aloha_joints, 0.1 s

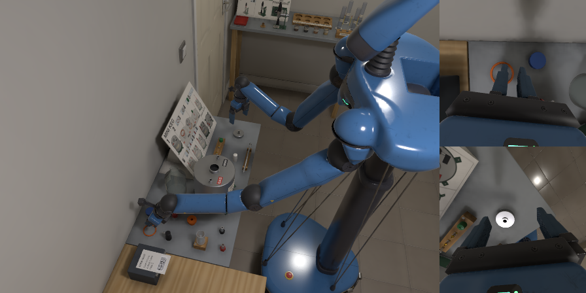R joints 21 18 95 0 -112 -168, 509 -382 91, 1 0 -100, -54 -84 0, 94. L joints 12 40 45 12 -58 154, 755 311 49, 49 -9 -87, -18 -98 0, 22. Torso joints 692. Base. Camera 316 1017 1355, 14 -67 -73, -97 -23 2
[0.201, 0.703, 0.792, 0.217, -1.012, 2.694, 0.24, 0.371, 0.322, 1.652, 0.001, -1.958, -2.937, 1.00, 0.692, 0.000, 0.000, 0.000]

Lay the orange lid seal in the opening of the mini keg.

[0.201, 0.695, 0.824, 0.214, -1.035, 2.700, 0.24, 0.372, 0.325, 1.666, 0.002, -1.975, -2.938, 1.00, 0.682, 0.000, 0.000, 0.000]
